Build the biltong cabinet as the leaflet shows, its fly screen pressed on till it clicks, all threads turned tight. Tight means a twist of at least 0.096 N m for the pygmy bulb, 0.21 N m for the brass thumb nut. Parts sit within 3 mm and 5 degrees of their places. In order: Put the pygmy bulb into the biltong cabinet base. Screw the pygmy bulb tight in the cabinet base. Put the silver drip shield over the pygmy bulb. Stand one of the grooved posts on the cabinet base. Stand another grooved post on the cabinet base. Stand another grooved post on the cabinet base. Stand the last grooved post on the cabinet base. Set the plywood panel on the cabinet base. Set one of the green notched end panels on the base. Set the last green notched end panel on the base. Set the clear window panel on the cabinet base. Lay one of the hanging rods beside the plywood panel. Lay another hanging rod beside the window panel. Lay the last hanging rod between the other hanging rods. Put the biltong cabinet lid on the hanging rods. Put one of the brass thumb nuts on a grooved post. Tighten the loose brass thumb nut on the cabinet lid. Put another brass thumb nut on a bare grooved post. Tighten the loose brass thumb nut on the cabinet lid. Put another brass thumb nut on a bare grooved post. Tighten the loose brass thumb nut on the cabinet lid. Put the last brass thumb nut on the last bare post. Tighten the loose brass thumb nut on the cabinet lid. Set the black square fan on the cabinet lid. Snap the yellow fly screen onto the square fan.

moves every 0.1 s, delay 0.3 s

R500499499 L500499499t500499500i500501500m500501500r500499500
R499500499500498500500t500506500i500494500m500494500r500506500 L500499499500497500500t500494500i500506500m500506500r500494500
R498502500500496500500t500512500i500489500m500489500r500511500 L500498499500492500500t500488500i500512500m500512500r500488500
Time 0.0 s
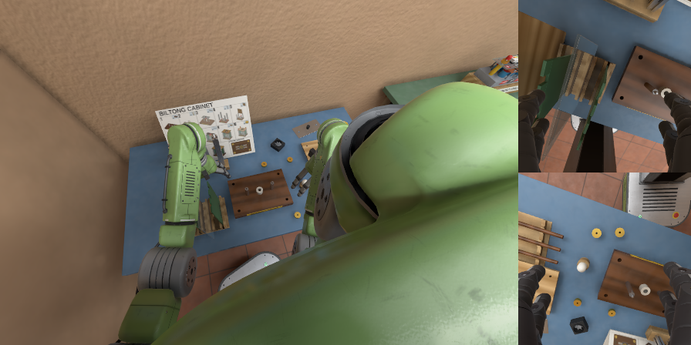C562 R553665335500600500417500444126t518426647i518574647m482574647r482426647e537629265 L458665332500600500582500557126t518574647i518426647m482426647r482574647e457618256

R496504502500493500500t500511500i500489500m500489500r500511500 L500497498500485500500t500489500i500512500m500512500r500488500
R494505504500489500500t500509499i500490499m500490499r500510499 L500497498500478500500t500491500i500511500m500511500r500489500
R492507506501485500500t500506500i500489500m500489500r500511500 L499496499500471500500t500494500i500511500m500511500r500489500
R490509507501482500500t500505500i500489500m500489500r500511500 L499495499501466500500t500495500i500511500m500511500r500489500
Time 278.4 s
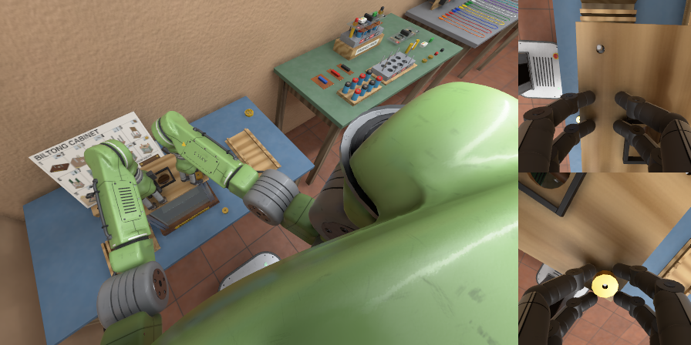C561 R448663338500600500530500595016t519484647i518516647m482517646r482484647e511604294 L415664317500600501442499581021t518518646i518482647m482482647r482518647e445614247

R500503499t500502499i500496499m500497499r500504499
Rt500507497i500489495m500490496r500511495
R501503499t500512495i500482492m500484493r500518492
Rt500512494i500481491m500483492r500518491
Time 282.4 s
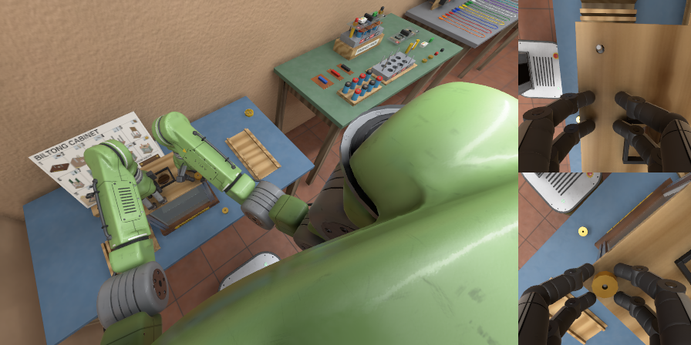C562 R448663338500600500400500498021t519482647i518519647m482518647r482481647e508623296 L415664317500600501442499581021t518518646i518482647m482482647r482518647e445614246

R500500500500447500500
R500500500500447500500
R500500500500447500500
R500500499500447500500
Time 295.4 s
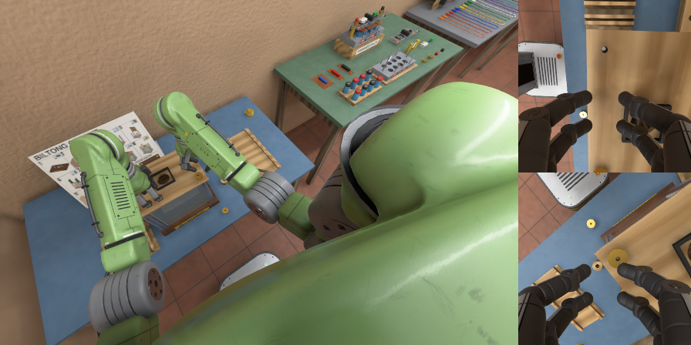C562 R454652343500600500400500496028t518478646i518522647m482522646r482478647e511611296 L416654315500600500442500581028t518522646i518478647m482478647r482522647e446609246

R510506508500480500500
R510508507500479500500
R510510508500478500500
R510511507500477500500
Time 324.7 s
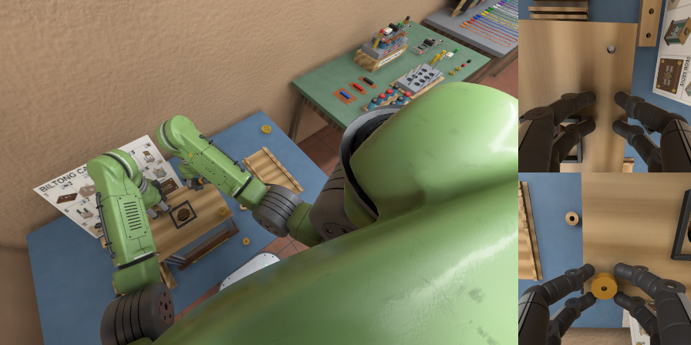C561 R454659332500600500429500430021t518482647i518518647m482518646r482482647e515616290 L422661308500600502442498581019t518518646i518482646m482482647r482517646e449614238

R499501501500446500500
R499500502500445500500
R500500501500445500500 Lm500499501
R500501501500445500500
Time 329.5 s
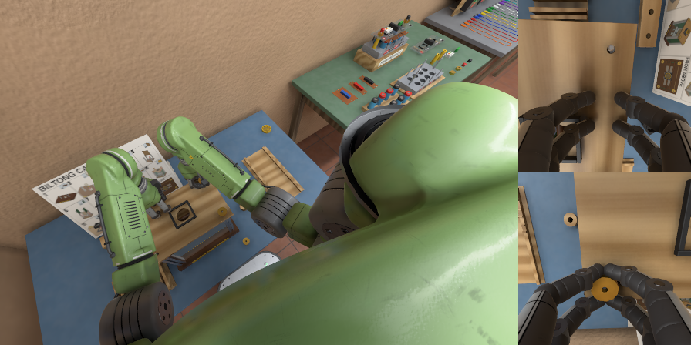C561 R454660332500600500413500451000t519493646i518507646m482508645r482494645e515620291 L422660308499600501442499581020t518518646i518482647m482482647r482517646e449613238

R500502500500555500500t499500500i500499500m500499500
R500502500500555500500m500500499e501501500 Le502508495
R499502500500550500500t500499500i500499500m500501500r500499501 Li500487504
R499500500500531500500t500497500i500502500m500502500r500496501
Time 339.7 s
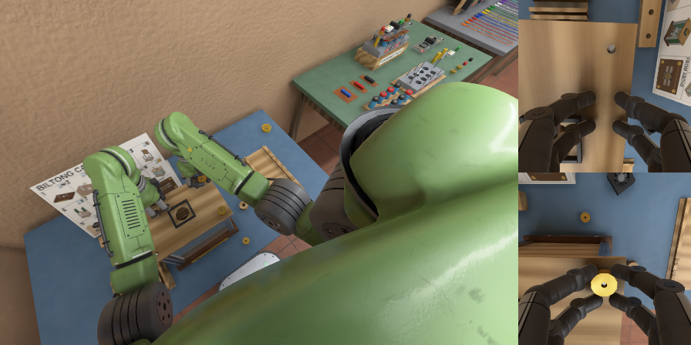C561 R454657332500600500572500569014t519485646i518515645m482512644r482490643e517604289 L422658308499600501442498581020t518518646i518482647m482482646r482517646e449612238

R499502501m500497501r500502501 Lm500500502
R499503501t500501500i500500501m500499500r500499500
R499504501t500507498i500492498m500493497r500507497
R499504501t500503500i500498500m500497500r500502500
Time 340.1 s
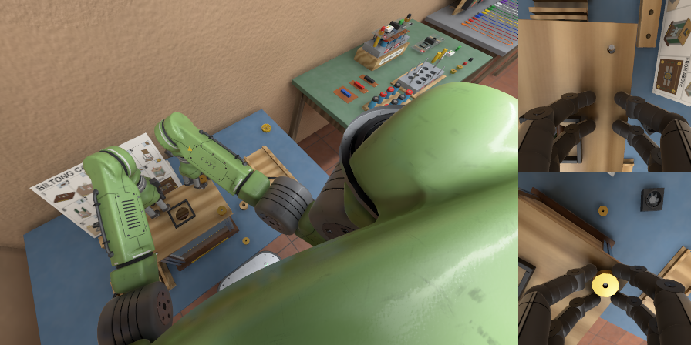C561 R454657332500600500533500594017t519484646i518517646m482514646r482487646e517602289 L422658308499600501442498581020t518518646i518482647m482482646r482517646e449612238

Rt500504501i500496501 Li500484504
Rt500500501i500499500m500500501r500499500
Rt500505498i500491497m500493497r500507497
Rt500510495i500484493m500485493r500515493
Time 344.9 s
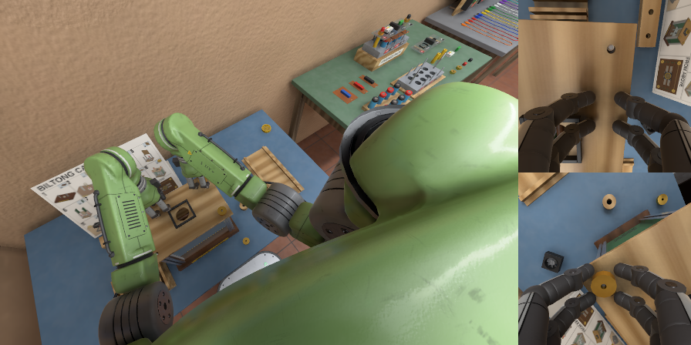C561 R454657332500600500518500402021t519482646i518518647m482518647r482482647e516612290 L422659308499600501442498581020t518518646i518482647m482482647r482517646e449613238

R499500501500446500500
R499500501500447500500e500499500 Li500485504
R499500501500447500500e500500500 Li500485504m500501501
R499501501500447499500e500501500
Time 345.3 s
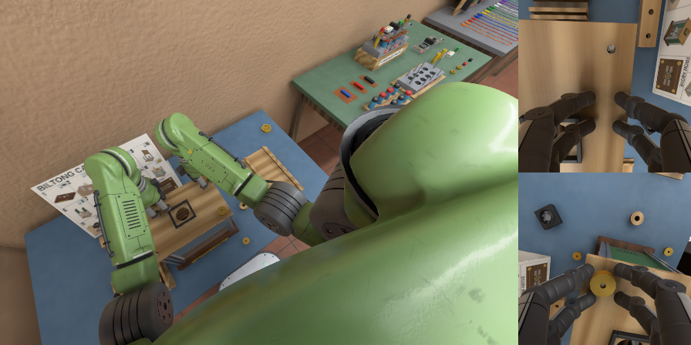C561 R454657332500600500582500443021t519482646i518518647m482518647r482482647e516609289 L422659308499600501442498581020t518518646i518482647m482482647r482517646e449613238

R499501501500447500500e500501500
R499501500499447500500
R500500500500446500500e500501500 Le502507496
R500500501500447500500
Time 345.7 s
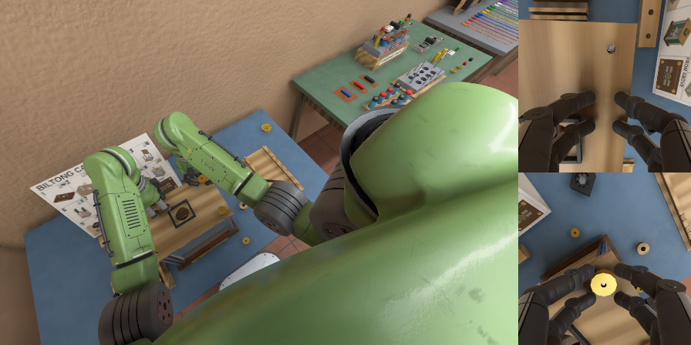C561 R454657332500600500598500518021t519482646i518518647m482518647r482482647e516608289 L422658308499600501442498581020t518518646i518482646m482482646r482517646e449613238

R499501501500452500500t500503500i500497500m500496500r500503500
R499501501500470500500t500505500i500495500m500495500r500505500 Lm500501502
R499502500m500495500r500505500
R499503500t500505500i500495500m500495500r500505500
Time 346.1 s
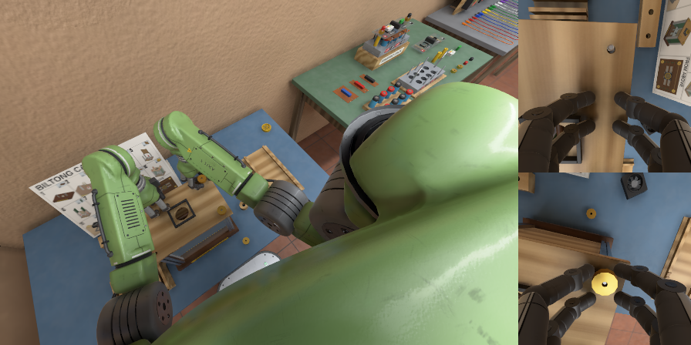C561 R454656332500600500557500582021t519482646i518518647m482518647r482482647e516607289 L422657308499600501442498581020t518518646i518482646m482482646r482517646e449612238

R499504501t500501500i500499500m500499500r500501500
R499504501t500504498i500493497m500493497r500506497
R500503501t500505497i500491496m500491496r500508496
Rt500505498 Li500485505
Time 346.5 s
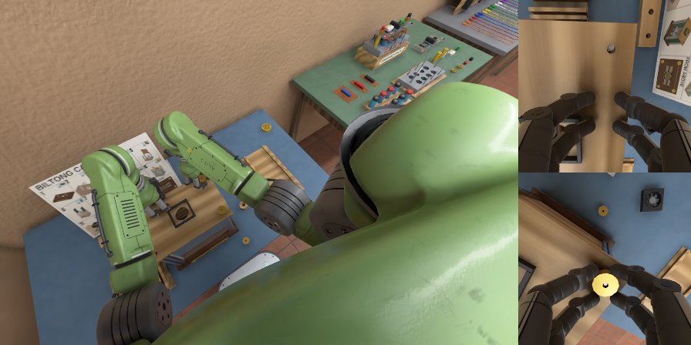C561 R454656331500600500533500594011t519487647i518514647m482513647r482487647e517606289 L422657308499600501442498581020t518518646i518482646m482482646r482517646e449612238

Rt500505498i500492497r500506498
R499501500t500506498i500490496m500493497r500506498
Rt499507497i500489495m500492496r500508497 Lm500501502
Rt499508497i500486494m500489495r500511496
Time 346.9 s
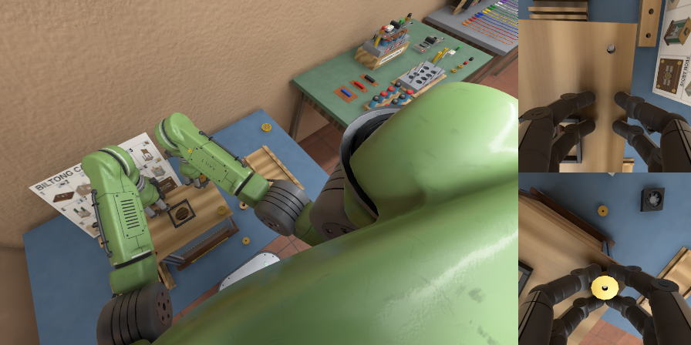C561 R454657332500600500534500594004t519490645i518510645m482507644r482493644e517607289 L422657308499600501442498581020t518518646i518482646m482482647r482517646e449612238

Rt499509496i500485493m500487494r500513494
R499501500500504500500t500509496i500484493m500486493r500514494
R499501500500522500500
R500501500500540500500t500509496m500487494
R500501500500548500500i500485493
R499501500499550500500r500512494
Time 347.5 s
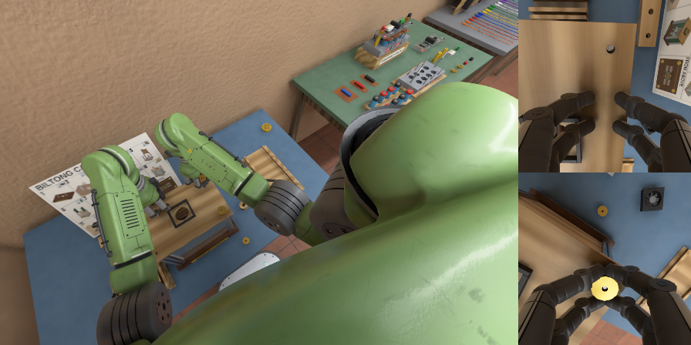C561 R454658332500600500536500593000t519493644i518508644m482505644r482495643e517607289 L422657308499600501442498581020t518518646i518482647m482482647r482517646e449612238

R499501500499551500500 Lm500501501
R499501500500550500500
R500501500500550499500
R499501500500545499500
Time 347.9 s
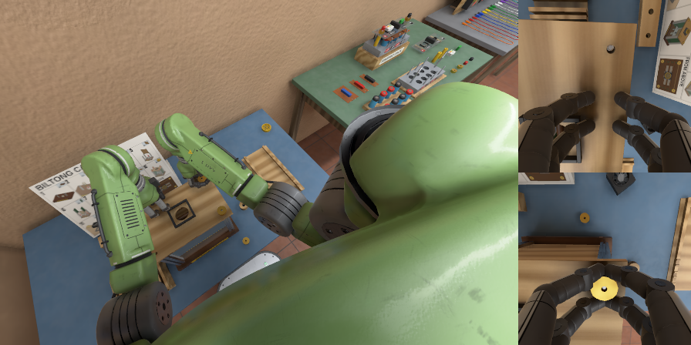C561 R454658332500600500585500553000t519494644i518506644m482504644r482496644e516610289 L422657308499600501442498581020t518518646i518482647m482482647r482517646e449612238

R499501500500527500500
R499501500500510500500t499508497i500488495r500511495
hold
Rt499507497m500489495 Li500485504
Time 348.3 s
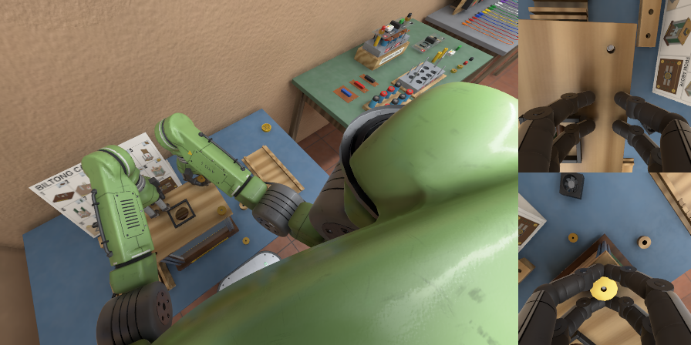C561 R454658332500600500599500485000t520494644i518505644m482504644r482496643e515614290 L422657308499600501442498581020t518518646i518482647m482482647r482517646e449612238

R499501500500502500500t499506498i500491496m500491497r500508497
R499501500500510500500t499504499i500493497m500493498r500506498
R499501500500517500500t499503499i500495498m500495498r500504499
R500501500500512500500t499502499i500497499m500497499r500502499
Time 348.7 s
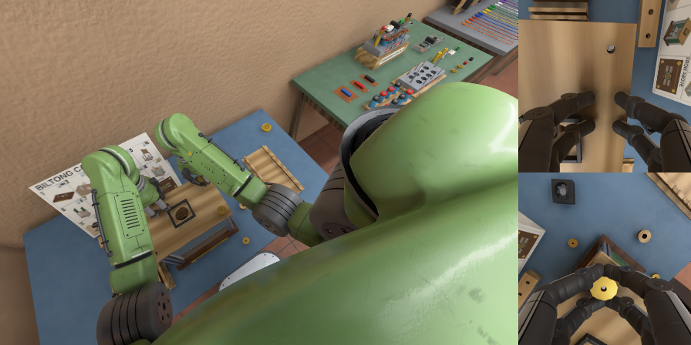C561 R454658332500600500597500476000t519494645i518505645m482505644r482496644e515614290 L422657308499600501442498581020t518518646i518482647m482482647r482517646e449612238

R500502500499505499500t499502499i500499499m500498499r500501500
Rt499501500m500499500r500499501
R499502501i500501500
R499502500500500500500t499501500m500501500r500498500
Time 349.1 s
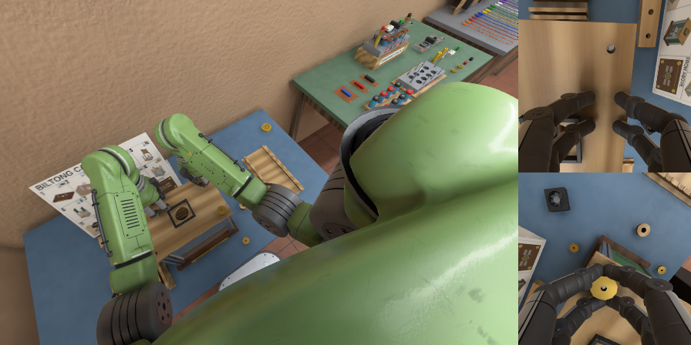C561 R454657332499600501592501461000t519492646i518505645m482506645r482496644e515615290 L422657308499600501442498581020t518518646i518482647m482482647r482517646e449612238

R500502500i500501501r500498501
Rt499500500i500501501r500497501
R499502500500502500500
R499502500500510500500i500502500
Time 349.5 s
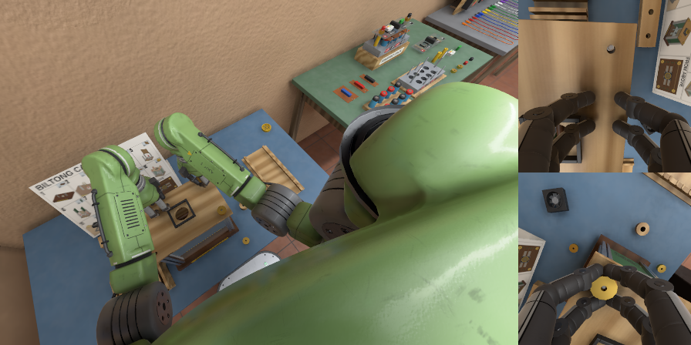C561 R454657332500600500591500460000t519492646i518506645m482507646r482495645e515615290 L422657308499600501442498581020t518518646i518482647m482482647r482517646e449612238

R500502500500517500500
R500502500499513499500i500503501m500500501
R499502500499505499500t500501500m500499500
Rt500503500i500501501m500497500r500498501
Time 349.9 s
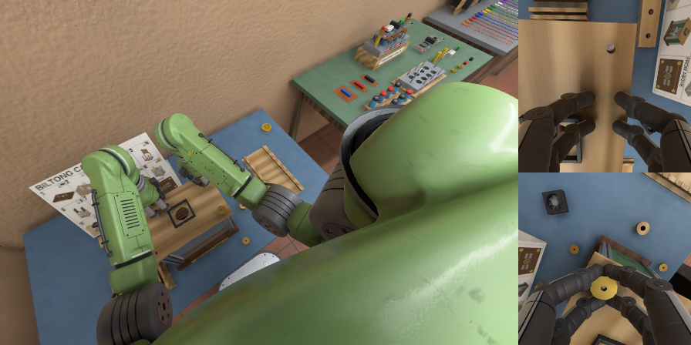C561 R454657332500600501589501454000t519491646i518506645m482508645r482495645e515616290 L422657308499600501442498581020t518518646i518482647m482482647r482517646e449612238

Ri500501500m500497499
R500502500500503500500t500502500r500497502
R500502500500515500500i500502500m500498499r500496501 Lm500500501
R500503501499527500500
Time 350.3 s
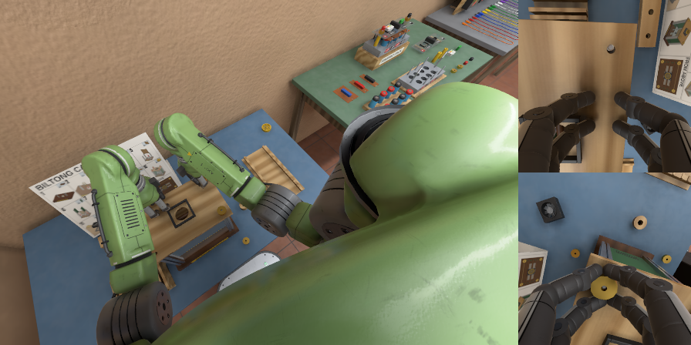C561 R454657332500600500583500445000t519491646i518506645m482508646r482496645e515616290 L422657308499600501442498581020t518518646i518482647m482482647r482517646e449612238

R500503501499533500500t500501499i500503501m500499500r500496501
R500502500499531499500r500495502e499501500 Li500485504
R500502500499520499500
Rt500502500
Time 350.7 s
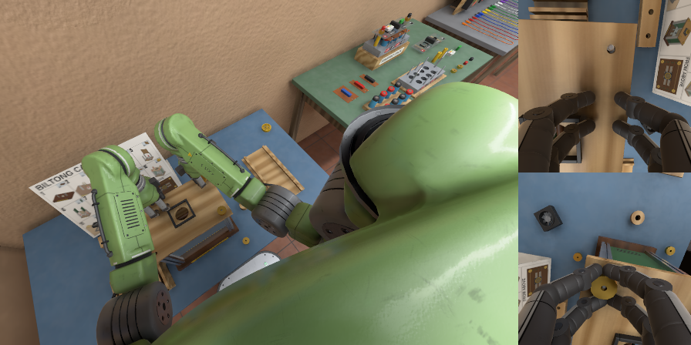C561 R454657332499600500571501430000t519491646i518505645m482508646r482496644e515617290 L422657308499600501442498581020t518518646i518482646m482482646r482517646e449612238

R500502501500502500500
Rm500498500
hold
R500503501500504499500
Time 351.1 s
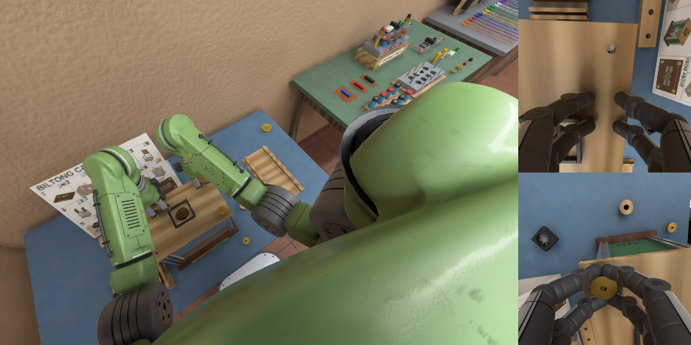C561 R454658332500600500548500412000t519489646i518504645m482509646r482496645e514618291 L422658308499600501442498581020t518518646i518482646m482482646r482517646e449612238

R500503501500515500500
R500503501499523500500e501499500 Le502508496
R500503501499518499500 Li500484504
Lm500500502
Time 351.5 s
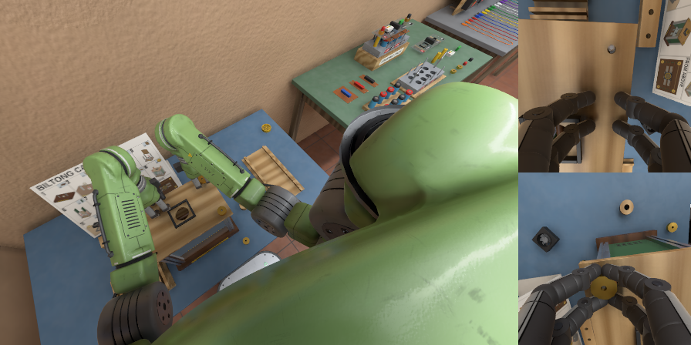C561 R454658332500600501547501412000t518489647i518504645m482510647r482496645e515618291 L422658308499600501442498581020t518518646i518482646m482482646r482517646e449612238

hold
Lm500500502
R500503501500499500500
R500503501500487500500 L500513497
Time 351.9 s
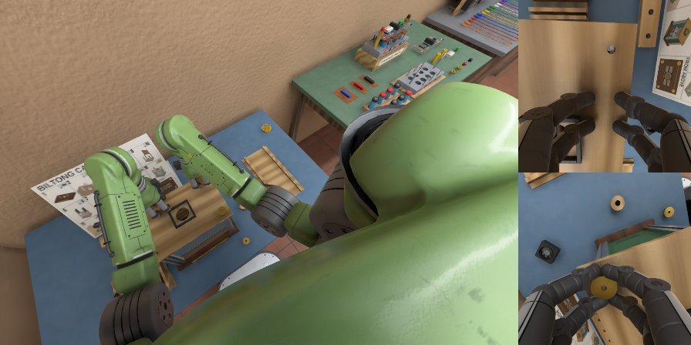C561 R454659332500600500528500404000t518489647i518504645m482510647r482497645e514618291 L422659308499600501442498581020t518518646i518482646m482482646r482517646e449613238

R500502501500478500500i500504501m500498499r500496501 L500512497
R500501500500483499500t500499500i500501500m500501500r500499500 L500510498
R500499500t499497500i500499499r500501499 L500507498
R500498501t499496501i500500499m500503501r500501500 L500505497i500485505
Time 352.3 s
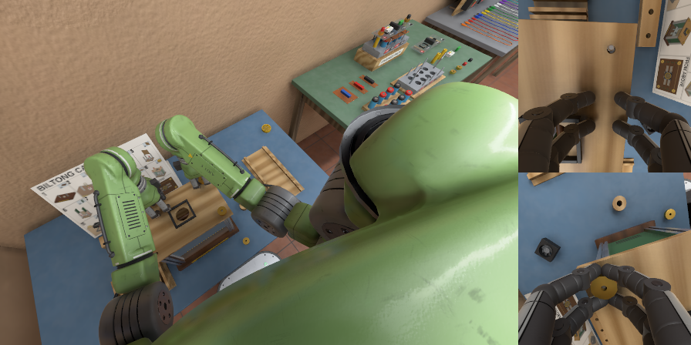C561 R454659332500600500535501406000t519490647i518505645m482509646r482496645e515618290 L422659308499600501442498581020t518518646i518482646m482482646r482517646e449613238

Rt500496501i500501500m500504501r500499500 L501503497
R501497500t500496500i500501499m500504500r500498500 L501501497
R501497499t500493500i500507500m500508500r500490501 L501500497i500489503
Rt500492500i500512500m500510500r500484501 L501500497i500491502m500500499
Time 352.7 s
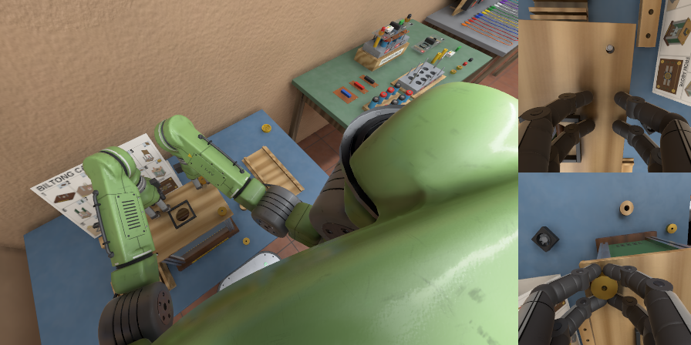C562 R454658331501600500549500413002t518488647i518507646m482510646r482495645e515617290 L422658308499600501442499581023t518518646i518479647m482481647r482517646e450613237

Rt500496500i500515501m500506500r500482502 Li500494501
R501499499t500499500i500513501m500502500r500486501 Li500498500m500500499
Rt500501500i500504501r500497501 Li500500499
Ri500498500r500502500 Li500502498
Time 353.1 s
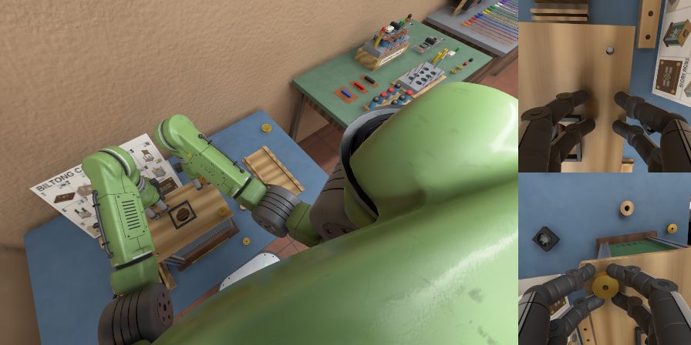C562 R454658331500600500549500413015t518482647i518512645m482517646r482489645e516617289 L423658307499600501442499581028t518518646i518474650m482482648r482517646e451612236

Ri500496500r500504500 Li500504498
Li500505498
R501501499 L501500499i500506499
Li500505499
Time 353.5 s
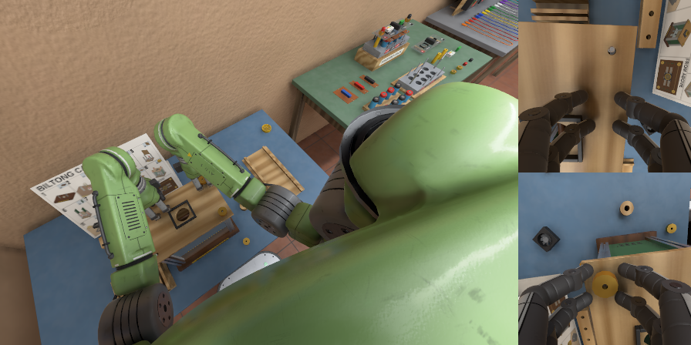C562 R454658331500600500549500413025t518481647i518522646m482519646r482478646e516617289 L423658307499600501442499581028t518518646i518473649m482482647r482517646e450613236

Li500504499
hold
hold
R500494499 L501494499
